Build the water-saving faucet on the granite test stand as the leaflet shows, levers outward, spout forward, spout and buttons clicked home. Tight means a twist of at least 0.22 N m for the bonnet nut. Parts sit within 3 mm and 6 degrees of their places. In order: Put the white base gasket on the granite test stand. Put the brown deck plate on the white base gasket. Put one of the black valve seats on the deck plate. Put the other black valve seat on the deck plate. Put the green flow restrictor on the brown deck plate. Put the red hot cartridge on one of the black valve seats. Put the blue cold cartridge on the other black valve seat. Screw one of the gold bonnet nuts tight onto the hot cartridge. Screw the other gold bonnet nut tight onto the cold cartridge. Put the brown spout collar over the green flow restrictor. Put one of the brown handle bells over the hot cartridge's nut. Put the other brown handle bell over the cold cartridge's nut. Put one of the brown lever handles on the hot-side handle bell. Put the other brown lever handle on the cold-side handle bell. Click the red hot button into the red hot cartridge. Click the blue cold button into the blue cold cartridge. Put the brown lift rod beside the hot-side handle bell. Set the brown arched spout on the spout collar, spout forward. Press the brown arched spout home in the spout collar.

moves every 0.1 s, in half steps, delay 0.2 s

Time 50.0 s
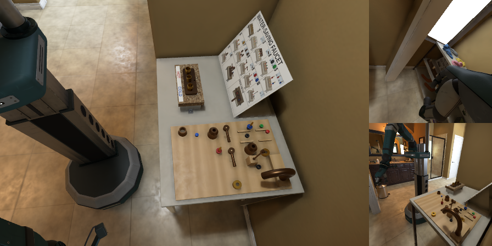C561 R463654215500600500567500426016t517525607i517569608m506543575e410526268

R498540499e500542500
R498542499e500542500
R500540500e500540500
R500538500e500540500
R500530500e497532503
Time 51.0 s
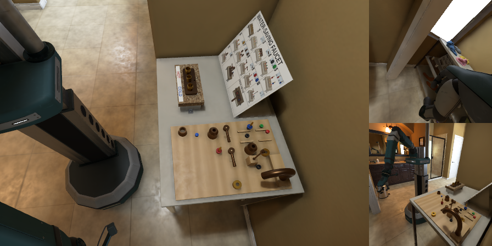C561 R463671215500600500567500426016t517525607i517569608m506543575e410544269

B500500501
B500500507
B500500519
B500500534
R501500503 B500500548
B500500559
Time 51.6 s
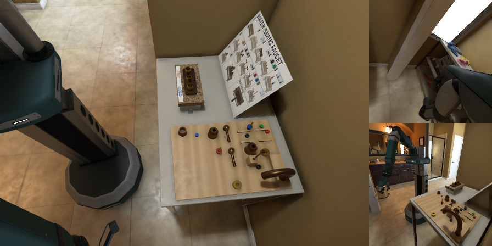C561 R465671218500600500569500427016t517525607i517569608m506543575e411543270

R502500501 B500500567
B500500574
B500500578
R499500502 B500500578
B500500576
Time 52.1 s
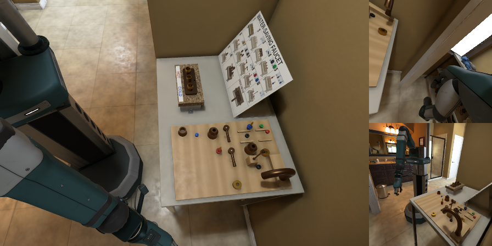C561 R489671245500600500583500444016t517525607i517569608m506543575e425543284

B500500572
B500500565
B500500555
R499500497 B500500543
B500500530
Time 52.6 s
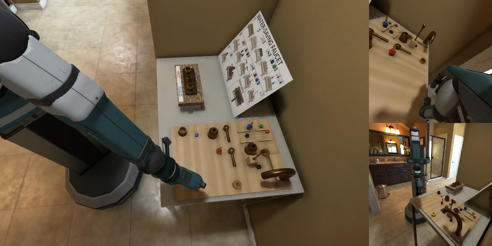C561 R510671284500600500595500467016t517525607i517569608m506543575e437543305

B500500516
R501500498 B504500508
R499500497 B513500511
B526500522
R504502500 B539501534
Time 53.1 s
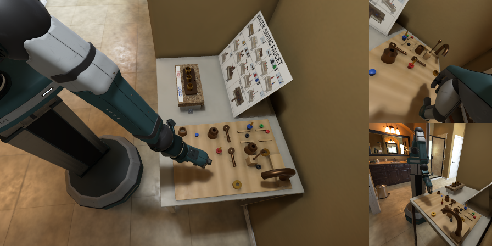C561 R515671299500600500597500477016t517525607i517569608m506543575e441544313

B550502544
R504502502500500500500 B558503551
B564503555
B567503557
B567503557
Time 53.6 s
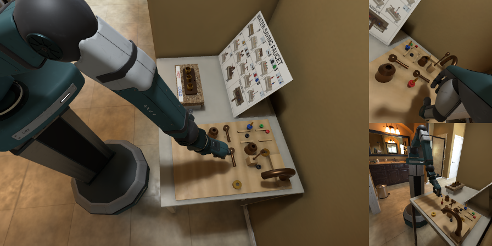C561 R536671308500600500599500489016t517525607i517569608m506543575e461543313

B564503556
B558503551
B549502542
B537501531
R496498498 B525501521
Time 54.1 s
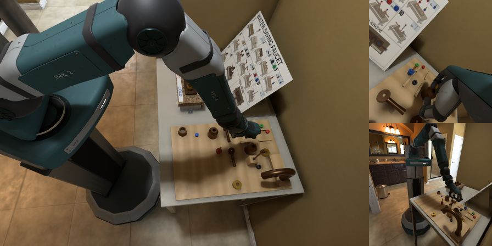C561 R567671328500600500600500509016t517525607i517569608m506543575e492543317

hold
R496498498
hold
hold
hold
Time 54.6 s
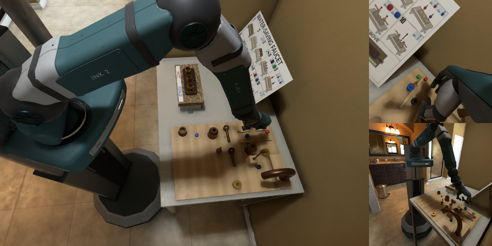C561 R576671335500600500599500516016t517525607i517569608m506543575e502544320

hold
hold
R503520499
R507546499
R506564500
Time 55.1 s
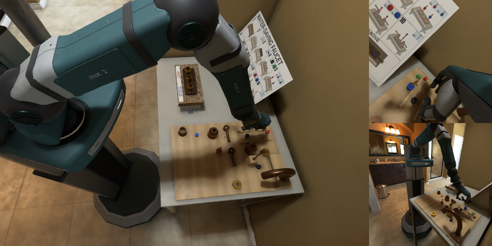C561 R576671335500600500599500516016t517525607i517569608m506543575e502544320

R504566502
R500554500
R498540499
R499520497
hold
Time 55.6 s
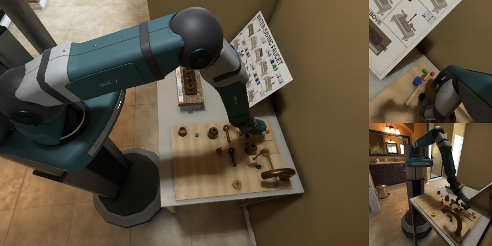C561 R577685335500600500599500516016t517525607i517569608m506543575e507555320

R500500500
hold
hold
hold
R498508499
R498516499
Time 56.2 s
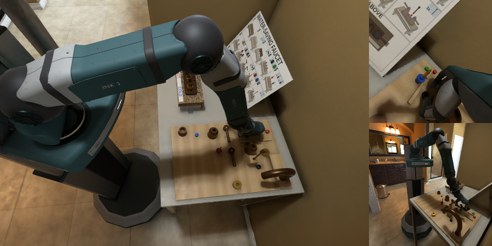C561 R577688335500600500599500516016t517525607i517569608m506543575e507558320

R500518500
R502514501
hold
R498504499
hold
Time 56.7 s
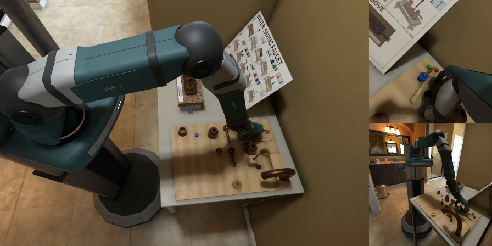C561 R577691335500600500599500516016t517525607i517569608m506543575e508561320

hold
Rt500505500i501495500
hold
Ri501495500
Rt500502500i500495500
Ri500495500
Rt500502500i500495500
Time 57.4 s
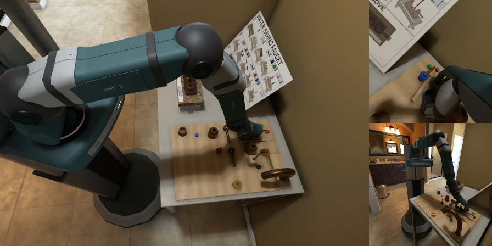C561 R577691335500600500599500516010t517529607i518564608m506543575e508561320

Rt500500499i500499499
Rt500501498i500498498m500500498
R500496500t501502498i501497498m500500497
R500476500m500500497
R497452503t500503499m500500497
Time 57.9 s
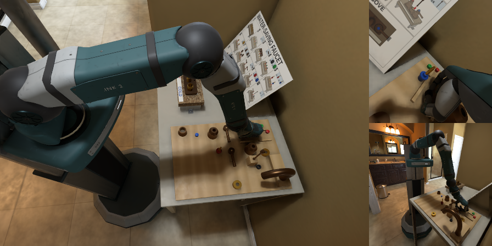C561 R577691335500600500599500516007t517530606i518560608m506543574e508561320

R490432509500498500500t500501500m500500497
R483424519500496500500i500498499m500500497
R471424533500494500500
R458432548500490500500
R448444563499486502500t500501499i500497499m500501499
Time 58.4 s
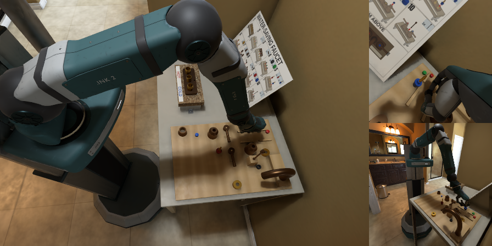C561 R575679337501600500599500517006t518531607i518560608m506543569e504549321

R440458572499484502500t500502499i501496499
R433472578499482502500t500503498m500501498
R429482583500480500500
R427488587500480500500m500500498
R425490588502480501500i500495498
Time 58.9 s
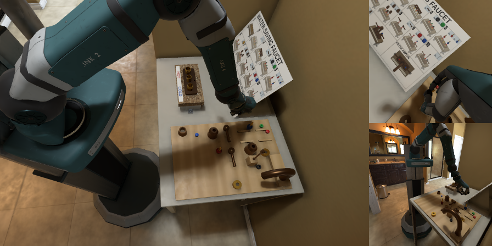C561 R561665352500600500596500529006t518531607i518560608m506544567e496535329

R425492588501478503500
R425492588499476502500
R424492590500476500500
R424492590502476501500
R424492590502476501500
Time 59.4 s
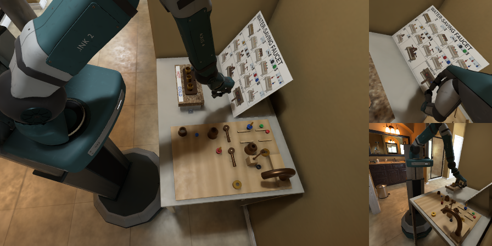C561 R543663374500600500588500547006t518532607i518560609m507544565e487530340

R425492588500476500500
R425494588500476500500
R425496586499476502500
R430498579501480503500
R439502568502482501500
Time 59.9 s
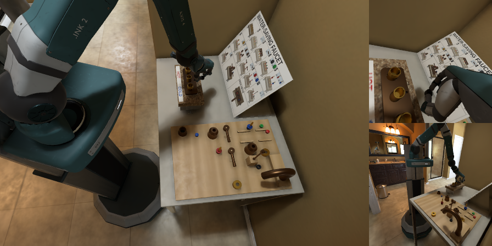C561 R524661395501600500576500565006t518532607i518560609m507544565e478527351

R456510549502486501500
R472514532500492500500t500502499m500500499
R485510515t500500499i501496498m500500501
hold
Rm500500502
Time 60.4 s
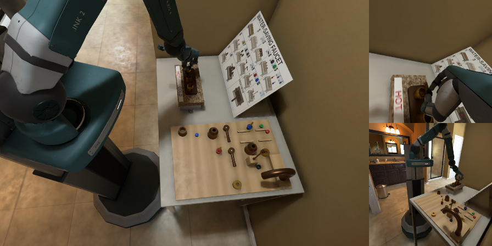C561 R511663410500600500566500575006t518532607i518560609m507544565e471529360

R499500502500500500500t499502499
hold
R500500500
hold
hold
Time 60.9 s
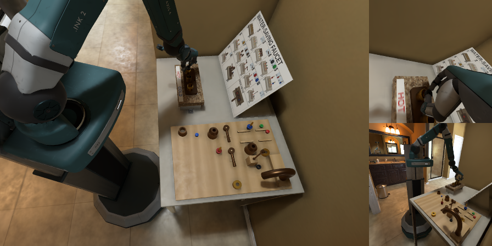C561 R510663411500600500566500575006t518531607i518560608m507544567e471529360

hold
R499504502
R498508506
R498510504
R499510502
hold
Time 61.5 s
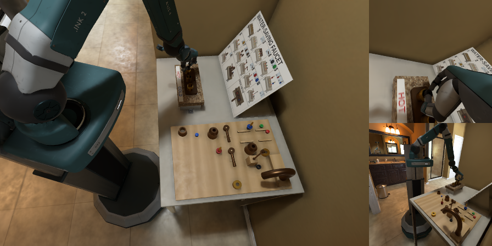C561 R510664411500600500566500575006t517531607i518560608m507544567e471530361

R498502499
hold
hold
Rt500501499i500498499
Rt500499500i500499500
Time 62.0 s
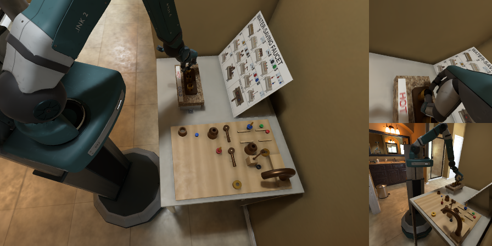C561 R510665411500600500566500575006t517531607i518560608m507544567e472531361

Rt500498500i500502500
Rt500495501i500505500
Rt500495500i499508500m500500502
Rt500497499m500499505
Rm500499505
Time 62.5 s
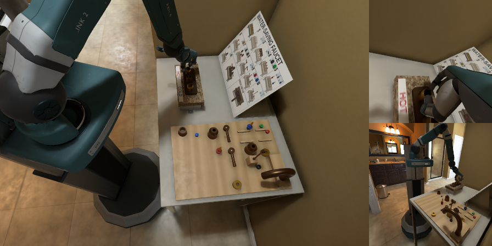C561 R510665411500600500566500575009t517529607i518562608m507544567e472531361

Rm500500504
R500494500m500500503
R500484500
R500482500
hold
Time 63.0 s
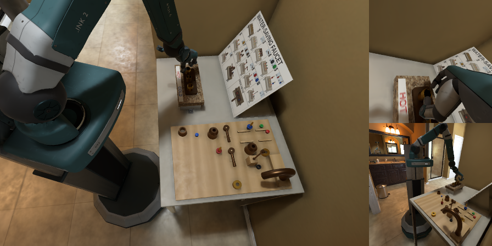C561 R510665411500600500566500575015t517526606i517568608m506544573e472531361

R500496500
hold
hold
Rt503502501i499503502m500500501
Rt525515503i499517508m499499515
Rt543533495i501544507m497528545
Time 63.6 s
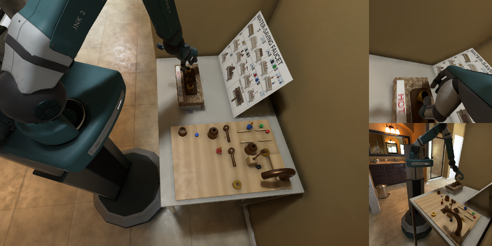C561 R510662411500600500566500575015t517526606i517568608m506543574e471529360

Rt544550482i504563492m497581544
Rt523557469i509555482m499602515
Rt497550468i509531482m501578487
Rt490530479i507511489
Rt488513492i503501498m500510491
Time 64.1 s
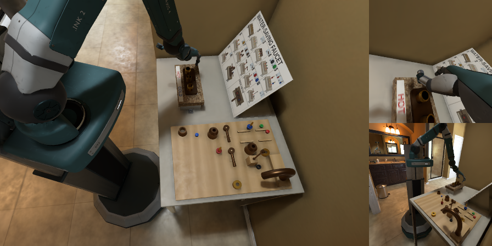C561 R510662411500600500566500575035t569573594i520632607m503614626e471529360

Rt493504500i501499500m500507492
R504492491499498497500t495501502i500503496
R509478473496496494500t498500501m500504496
R519468449493496491500t499500500
R530466424489494489500
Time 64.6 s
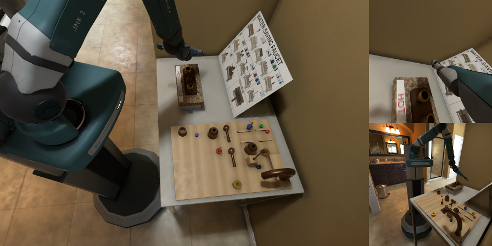C561 R510662411500600500565500576027t556604574i526638603m504652603e471529360

R538470408486494486500
R541474400485494485500
R542476398483494484500
R543476397482494486500
R543478397482494486500
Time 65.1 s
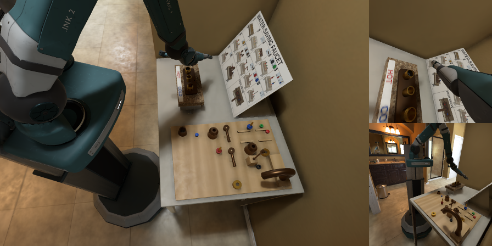C561 R518654392511599491561500579028t555604574i526640601m504654602e472520349

R544478395481494488500
R544478395481496488500
R545478397480496490500
R545478397480496490500
R544478395479496489500
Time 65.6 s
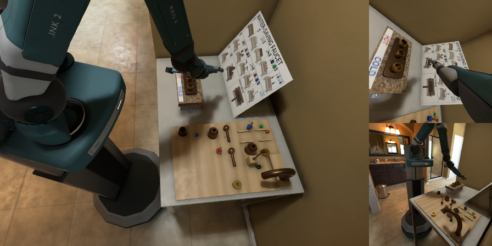C561 R529648366524594477557505582028t555604574i526640601m504654602e474514335

R544478395478496491500
R544478395478496491500
R544478395479496493500
R544478395479496493500
R545478393479496493500
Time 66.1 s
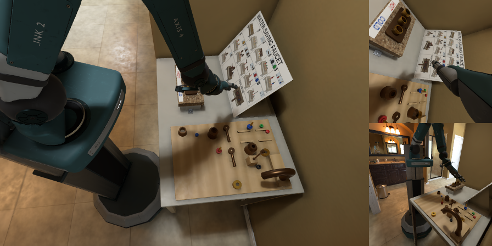C561 R540642340533586462555515582028t555604574i526641601m504654602e474511323

R542478394478496495500
R544478395478496495500
R544478395477494497500
R544480395477494497500i500499500
R542480394477494499500i501503496
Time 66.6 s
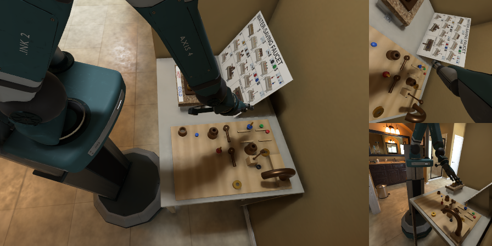C561 R551636314539576448553528580029t555604574i526641601m504654602e475509313

R539492395477492499500
R540514398477492499500
R536544409480494500500
R528574427484494502500i500503496
R520594448489496500500
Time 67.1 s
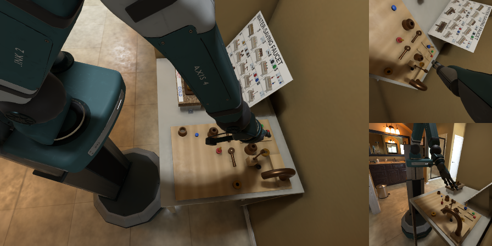C561 R562633288543563436548544576028t555604574i527641601m504654602e479512303

R512606466492496499500i500499500
R507604483i500503496
R503596493
R501576498500500500500
R499554502
